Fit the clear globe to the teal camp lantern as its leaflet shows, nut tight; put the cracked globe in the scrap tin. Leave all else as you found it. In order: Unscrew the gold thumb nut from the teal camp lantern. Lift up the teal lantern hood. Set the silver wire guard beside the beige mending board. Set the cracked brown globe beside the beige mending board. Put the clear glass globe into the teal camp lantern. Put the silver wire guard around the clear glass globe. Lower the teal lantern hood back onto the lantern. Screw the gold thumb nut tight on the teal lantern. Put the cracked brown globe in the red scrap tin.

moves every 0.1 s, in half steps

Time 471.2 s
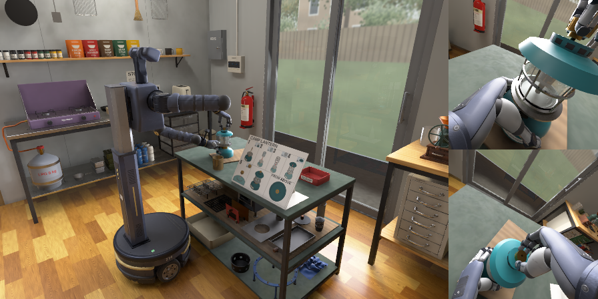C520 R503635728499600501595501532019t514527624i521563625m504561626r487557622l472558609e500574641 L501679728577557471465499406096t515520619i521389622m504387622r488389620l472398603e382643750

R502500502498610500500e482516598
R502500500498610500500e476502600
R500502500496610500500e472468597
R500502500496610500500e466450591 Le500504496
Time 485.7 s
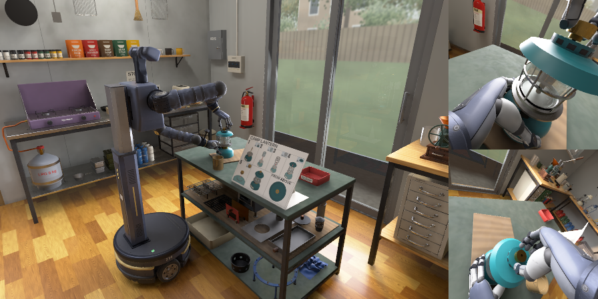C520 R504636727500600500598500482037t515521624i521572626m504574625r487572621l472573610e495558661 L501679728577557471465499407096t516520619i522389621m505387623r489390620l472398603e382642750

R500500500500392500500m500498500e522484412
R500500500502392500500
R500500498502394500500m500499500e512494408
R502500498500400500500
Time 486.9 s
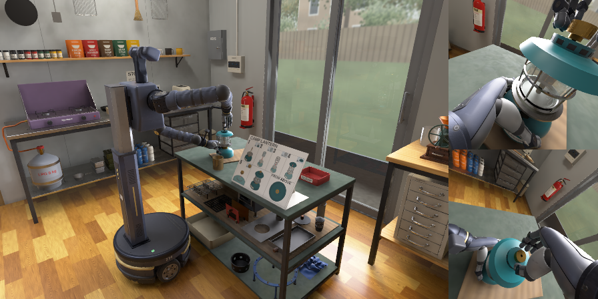C520 R504636727500600499496501600036t515521624i521572626m504572625r487573621l472574610e500559629 L501679728577557471465499407096t516520619i522389621m505387623r489390620l472398603e382642750

R502500498502444500500e506576492
R500500500502438500500e504578508 Le500504502
R500500502500422500500e501570536
R500502500500406500500
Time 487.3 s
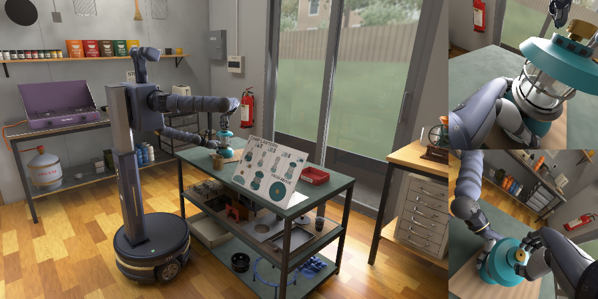C520 R504635727500600500445500584036t515521624i521572626m504572625r487573621l472574610e501575631 L501679728577557471465499406096t516520619i522389621m505387623r488390620l472398603e382643750

R498502502500398500500 Li500503501m499508501
R498500502500394498500t500503501i500495500m500496500r500496500l500497500
R500500502500390498500t500504501i500494500m500495500l500496500e480500616
R500500502498398500500t500504500i500494500m500495500r500496500l500496500
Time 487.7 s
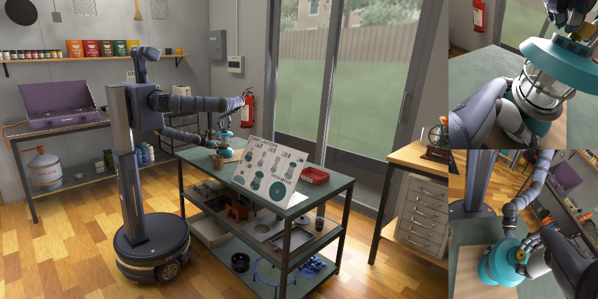C520 R503636727499600501402499519029t515524625i521568626m504569625r487569621l472571610e498580652 L501679728577557471464499407096t516520619i522389621m504388623r488390620l472398603e382642750

R500498502498438498500t500506500i500494500m500495500r500496500l500495500
R500500500498478498500t500505500i500494500m500495500r500496500l500495500
Rt501500500i500498500m500495500r500496500l500495500
R502500498t500499499m500495500r500496500l500494500
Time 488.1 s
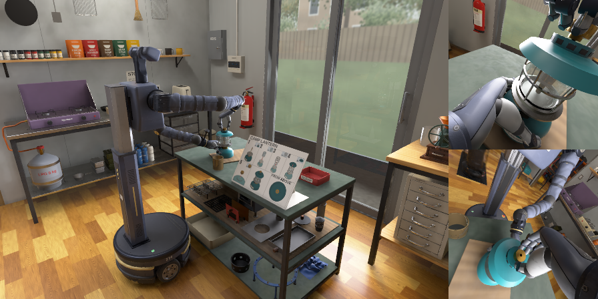C520 R503636727499600500400499501023t515525625i522565626m504563625r487565621l472565610e496580661 L501679728577557471465500407096t516520619i522390621m504388623r488390620l472398603e382642750

Rm500495500r500496500l500494500
Rm500495500r500496500l500494500
R502500500500508498500t501505500i499495499m500499500r500493500
R502502498500546498500t501511498i499492498m500499499
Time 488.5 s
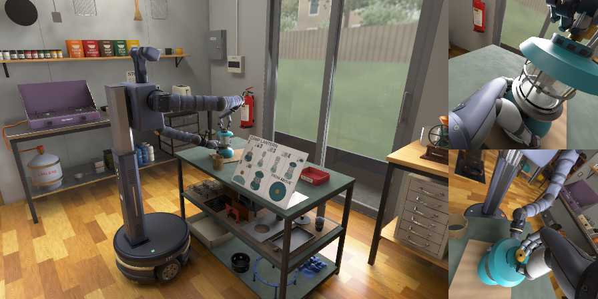C520 R503636727500600500400500507021t515526624i521565626m504560626r487558621l472559610e496579661 L501679728577557470464499407096t516520619i522390621m504388623r488390620l472398603e382642750

R504502496500586500500t502517496i499488497m500497498e526502408
R504502496500604500500t502517495i499488496m500496497
R502500496502608500500t502517496i499486496m500494498r500499500l500498500e516492388
R500500498502604500500
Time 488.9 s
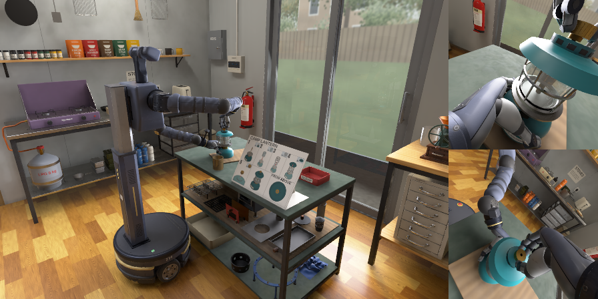C520 R504636727501600499433501574019t514528624i521565626m503560625r487556621l472558610e500579639 L501679728577557470464500407096t516520619i522390621m504388623r488390620l472398603e382642750

R500500498502598500500e504462420
R500500498502588500500
R500502498502574500500
R500502498502566500500e498462482
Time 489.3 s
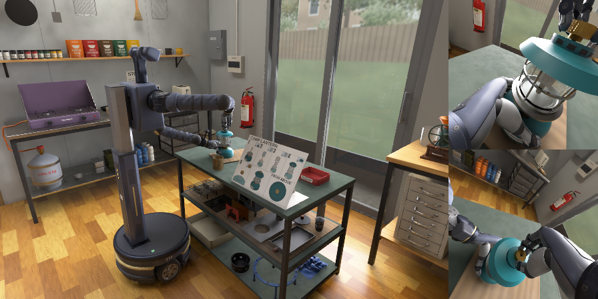C520 R504636727501600500483501598019t514528624i521564626m503560626r487555621l472557610e501571627 L501679728577557470464500407096t516520619i522390621m504388623r488390620l472398603e382642750

R500502498500564502500
R500502498500564502500e500494494
R498502500500566500500 Le498506498
R498502498500568500500t504517495
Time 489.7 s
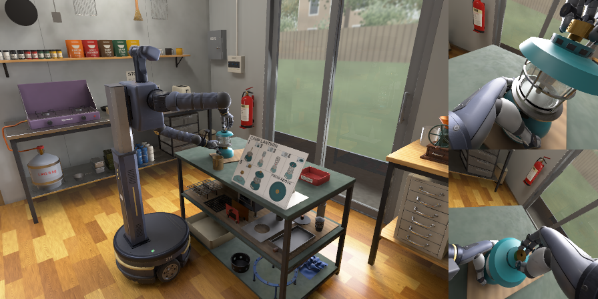C520 R504636726499600500531500595019t513528624i521564626m503560626r487555621l472557610e500568625 L501679728577557471464500407096t516520618i522390621m504388623r488390620l472398603e382642749

R498500500500578500500e501500530
R500500500500590500500 Le500500498
R498500500498598498500
R498502502498604500500
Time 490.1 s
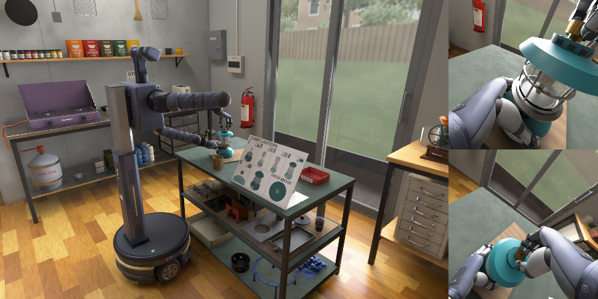C520 R504636726500600500582500557019t514528624i521564626m503560626r487555621l472557610e501568635 L501679728577557470464499407096t516520618i522390621m504388623r488390620l472398603e382643749

R498500502500608500500
R498500502498610500500
R498500502498610500500e480516598
R498502502498608500500e474494598
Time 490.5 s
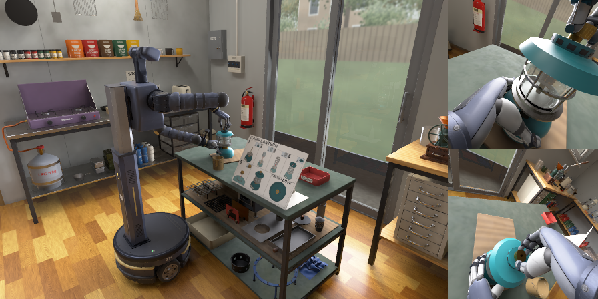C520 R503636726500600501595501468019t514528624i521564626m503560626r487555621l472557610e498573654 L501679728577557470464499407096t516520618i522390621m504388623r488390620l472398603e382643749

R498500502496608500500e468466593 Le500498498
R498500502498608502500e462452589
R498500502498576502500e471466559
R500500502498532500500t504516496i499488496m501496498 Li498502501m501508502r501506502
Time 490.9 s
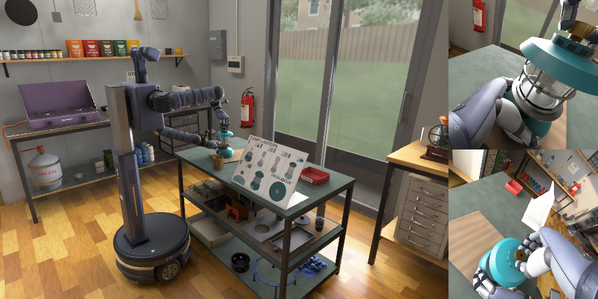C520 R503636726501600500557500418019t514528624i521564626m503560626r487555621l472557610e492565671 L501679728577557470464499407096t516520618i522390621m504388623r488390620l472398603e382643749

Rt502507498i500495498m500498499
R500500502500500502500t500499500i500501500m500500499e496486504
R500500502t500498500i500502500m500502500r500502500l500502500
R500500502500498502500t500497500i500503500m500503500r500504500l500504500
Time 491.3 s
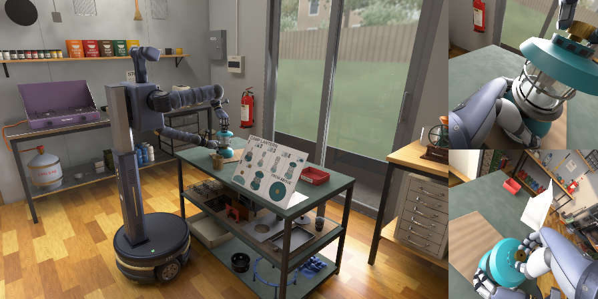C520 R503636726500600500557500418023t513526624i522566626m503562626r487556621l472558610e491563672 L501679728577557471465500407096t516520618i521390622m504388623r488390621l472398603e382642749

R500500502500468500500t500496500i500503500m500504500r500505500l500505500e504482486
R500500500500424500500t501493500i500508500m500512500r500510500l500513500e513462462
R500500498500400500500t501497500i499506499m501512499r500511500
R500500498500394500500m501508499r500512500l500509500
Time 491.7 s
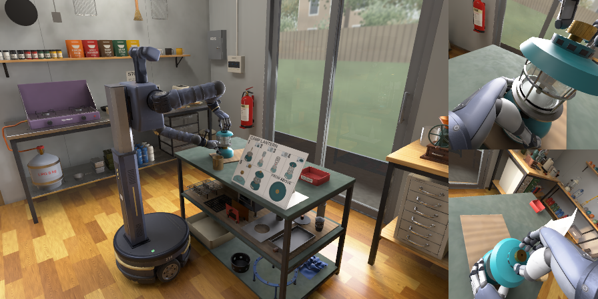C520 R503636727500600500588500453036t514520624i521572626m503572625r487565621l472569610e493558665 L501679728577557471465500406096t516520618i521390622m505388623r489390621l472398603e382643749

R502500498500392502500t501501500i500500499m501501500l501506499
R502500500500392500500
R500500500500392500500m500498500e518492408
R500500500500394500500m500499500l500501500
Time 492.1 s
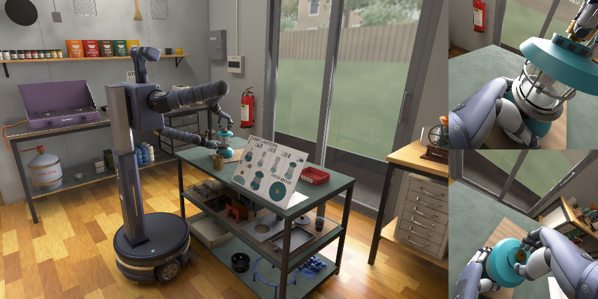C520 R503636727500600499590500543036t515521624i521573625m504573625r487573621l473575609e498555646 L501679728577557471465500406096t516520618i521390622m505388623r489390621l472398603e382643749

R502500500502400502500e508496416
R504500498502408502500
R502500500500418500500
R502500500500434500500e496486478
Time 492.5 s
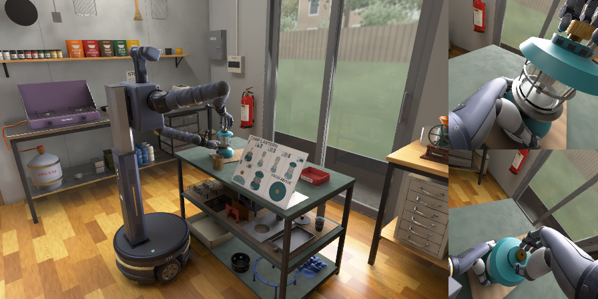C520 R503636726501600499544501590036t515521624i521573625m504573625r487573621l473575609e499554632 L501679728577557471465500406096t516520618i521389622m505388623r489390621l472398603e382642749

R504500502502446502500
R504500502502450502500
R504500500500450500500e506532484
R502500500500448500500e510564474
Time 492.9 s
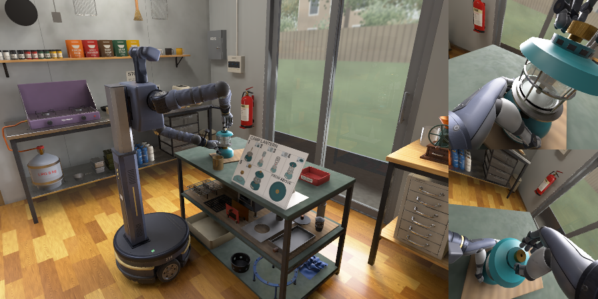C520 R503636727500600500512500599036t515521624i521573625m504573625r487573621l473575609e499555630 L501679728577557471465499406096t516520618i521390622m505388623r489390621l472398603e382643749

R502502500500444500500e510580482
R502500500500442500500e508578496 Lt494494502i500503501m500508501
R500500500500438500500e504576508 Le500498498
R500502500500424500500e499580528
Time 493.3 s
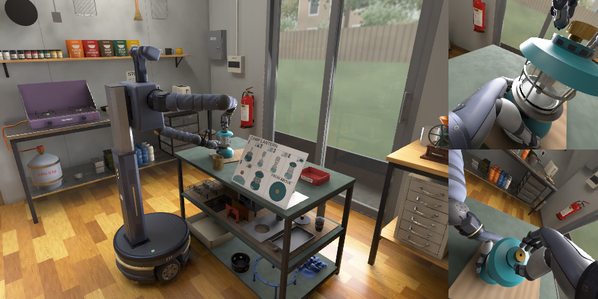C520 R503636727500600499462501593036t515521624i521573625m504573625r487573621l473575609e501571629 L501679728577557471465499406096t516520619i522390622m504388623r489390621l472398603e382642749

R500502500500408500500
R500500502500398500500
R500500504500394500500t500503500i500498500m500497500r500497500l500497500
R498500502500392500500t500505500i500496500m500495500r500496500l500495500e482502616
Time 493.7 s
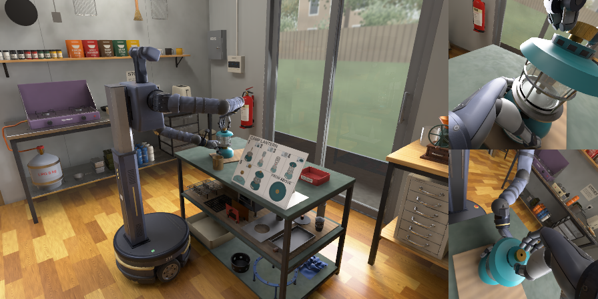C520 R503636727499600501408499540033t515523624i521572625m504571625r487572621l473573609e499581645 L501679728577557470464499407096t516520619i522390622m504388623r489390621l472398603e382643750

R498500502500396498500m500495500r500496500l500495500
R500498502498432498500t500504500i500496500m500495500r500496500l500495500
R502498502498474498500t500499500i500496500m500495500r500496500l500495500
Rm500495500r500496500l500495500
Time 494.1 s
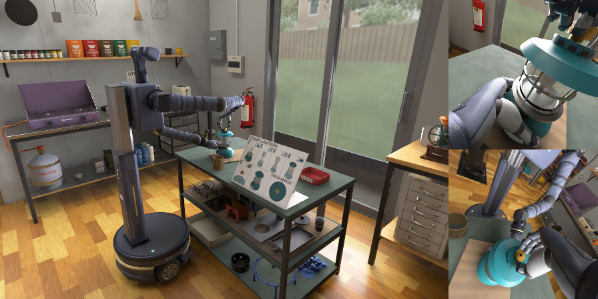C520 R503636727499600501400499500025t515525624i521566625m504565625r487566621l472567609e496581661 L501679728577557470464499407096t516520619i522390622m504388623r489390621l472398603e382642749

R502500498i500496500m500495500r500496500l500495500
Ri500496500m500495500r500496500l500495500
Ri500498500m500495500r500496500l500495500
Rt500504499m500499499r500495500l500498500
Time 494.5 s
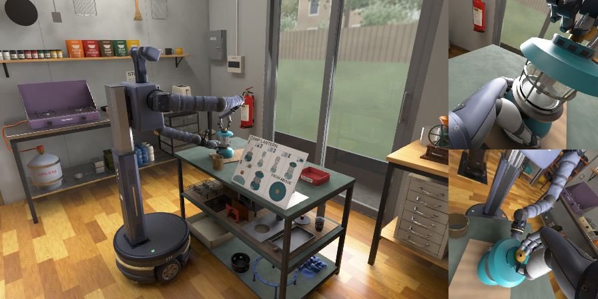C520 R503636727500600500400500500023t515524624i521565625m504561626r487562621l472561609e496580661 L501679728577557470464499407096t516520619i522390622m504388623r489390621l472398603e382642749

Rt501510498i499497499m500499498l500499500
R502502500500504500500t501516497i499493498m500497498
R502502500500538500500t501511497i499494498e513500460
R502502500500580500500t501504499i500496499m500497499
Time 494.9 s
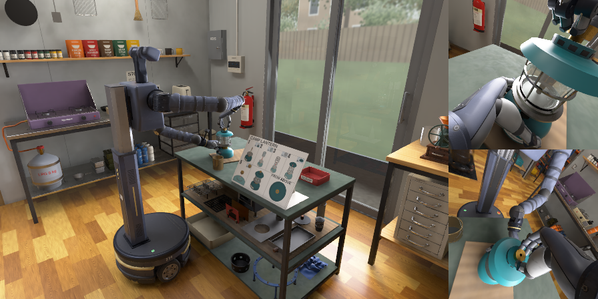C520 R503636727500600500402500521019t515528624i521565625m504561625r487559621l472561609e497580657 L501679728577557470464499407096t516520619i522390622m505388623r489390621l472398603e382643749

R502502498500602500500t501504499i500497499e522500388
R502502498500606500500t501505499i500496499
R502502498500604500500
R500502498502598500500e504472414 Lt495494502
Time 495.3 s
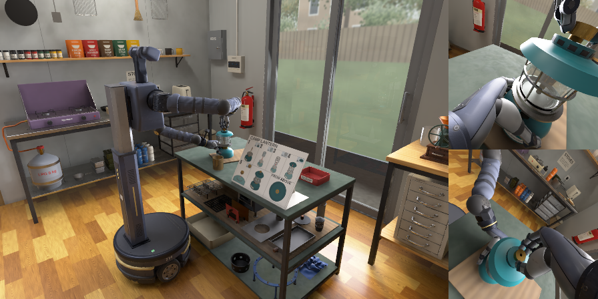C520 R504636727500600499446501584020t514527624i521565625m504561625r487559621l472560609e500580635 L501679728577557470464499407096t516520619i522390622m504388623r489390621l472398603e382642749

R500500498502588500500
R500502498502576500500t501505499m500499499e501456462
R500502498500568500500
R498500500500566500500i499497499
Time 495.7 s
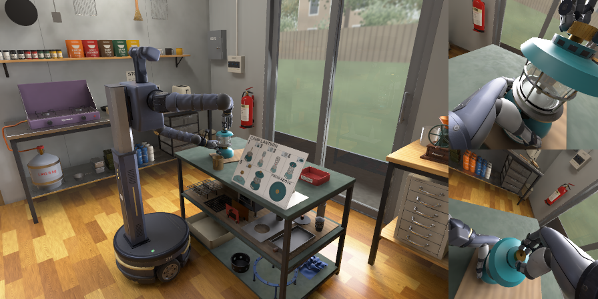C520 R504636726500600499500501600020t514527624i521565625m504562625r487559621l472560609e501571626 L501679728577557470464499407096t516520619i522390622m505388623r489390621l472398603e382643750

R500502500500564500500t502504499e498464498
R500502498500564500500 Le502500498
R498500500500564500500
R498502500500574498500
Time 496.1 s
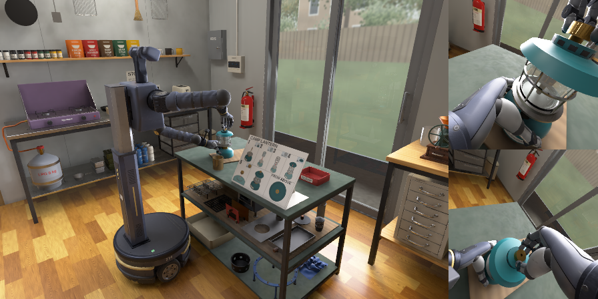C520 R504636726499600500547500588021t514528623i521565625m504562625r487559621l472560609e500565627 L501679728577557470464499407096t516520619i522390622m504388623r489391621l472398603e382642750

R500502500500586498500
R500500502500596500500
R498500502498604500500
R498500502498608498500e492506600
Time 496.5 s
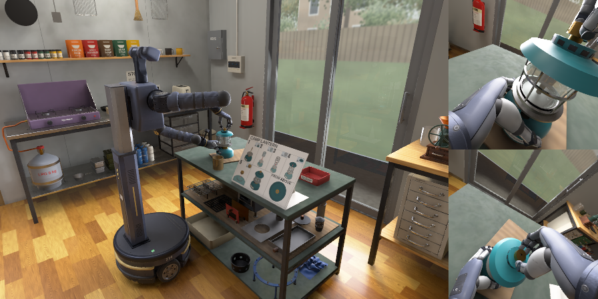C520 R503636726499600501594501533021t514528623i521565625m504562625r487559621l472560609e501568638 L501679728577557470464499407096t516520619i522390622m504388623r489391621l472398603e382642750

R498500502498608498500
R500500502498608500500
R500500502498610500500e474510596
R498500502496610500500e468480595 Le500496494
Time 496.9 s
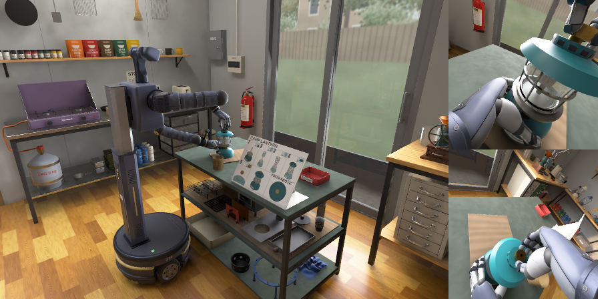C520 R503636726500600501588501453021t513527623i521565625m504562625r487559621l472560609e497571658 L501679728577557470464499407096t516520620i522390622m504388623r489391621l472398603e382642750

R498500502496608500500t504504499m500498500e462460591
R498500504498584500500e467464569
R500498504498542500500
Rt501502500i500498500m500499500
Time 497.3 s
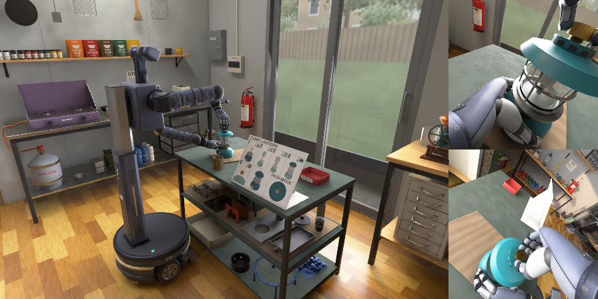C520 R503636726501600500556500417021t516528623i521565625m503563625r487559621l472560609e491564672 L501679728577557470464499407096t516520620i522390622m504388623r489391621l472398603e382643749

R498500500500500502500t497500500i500499500m500499499
R498500500t497498500i500501500m500501499r500502500l500502500
Rt498497500i500503500m500502499r500503500l500503500
R500500500500476500500t499496500i500504500m500503500r500505500l500505500
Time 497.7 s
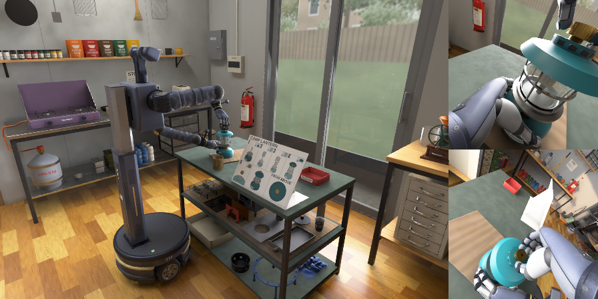C520 R503636727500600500558500419026t514525623i521568625m503565625r487561621l472563609e491565672 L501679728577557470464499407096t516520620i522390622m504388623r489391621l472398603e382643750

R500500500500434500500t500496500i500505500m500508500r500509500l500509500 Lt496494501r500505501
R502498498500406500500t502504501i500500501m501496501r500496500l500495500e519464448
R502500498500396500500i500500501m501500500r500496500l500495500
R500500498500418500500t501505501i500499500m501500500r500495500 Lr500503501
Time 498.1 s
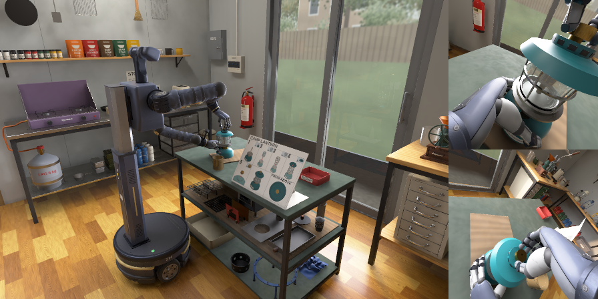C520 R503636726500600500597500474025t515527624i521570626m504566625r487560621l472561609e495559661 L501679728577557470464499407096t517520619i522390622m504388623r488391621l472398603e382643749

R500500500500462500500t500505500i500501499r500495500l501494500
Rt500503499i500495499m500497500r501500500l500501500
R502500502500500500500t501507498i500493499m500495499
Ri500493499m500495499r500502500
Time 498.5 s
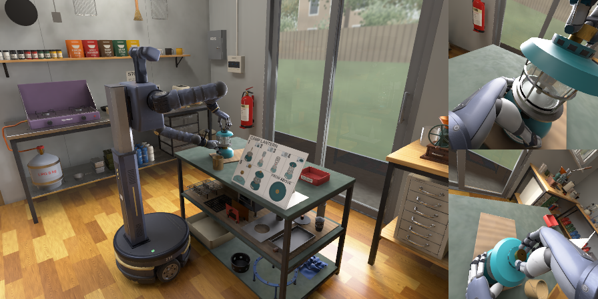C520 R503636726500600500599500483022t515528624i521566625m504565625r488560621l472561609e496558658 L501679728577557470464499407096t517520619i522390622m504388623r488390620l472398603e382643749

Rt501507498l500501500
hold
Rt501514496i499493498m500496499
Rt502523492i499488497m500493498
R500500500500512500500t503528490i499486496m500492498
R502500498500534500500i500486496m500492497r500499500
